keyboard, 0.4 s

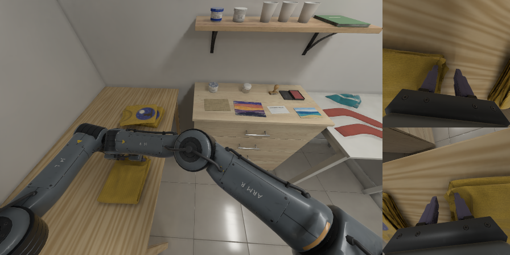R -260 631 332, -4 97 26, -5 25 -97, 40. L -376 631 339, -7 96 25, 5 -25 97, 40. Base. Head -30 50. Camera 670, 0 77 64, 100 0 0

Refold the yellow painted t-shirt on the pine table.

R> d1 r8 w10 i3 L> r8 w10 i4
